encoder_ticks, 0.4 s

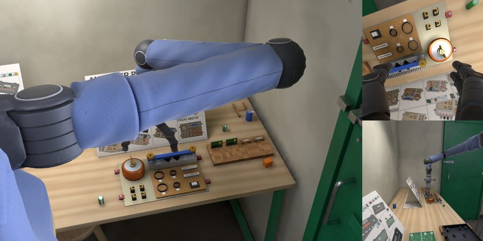R joints 72 79 -92 121 -74 -13 63, 514 -510 109, 0 1 -100, 38 92 1, 147, tips 0 -86 177, 15 83 179, -15 83 179. Torso joints 834. Base. Camera -591 -313 1180, 73 -21 -65, -27 -96 -1
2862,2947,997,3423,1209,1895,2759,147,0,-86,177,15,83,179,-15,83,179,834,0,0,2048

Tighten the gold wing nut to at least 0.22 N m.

2866,2942,1001,3430,1194,1898,2753,116,0,-72,177,15,64,178,-15,64,178,834,0,0,2048
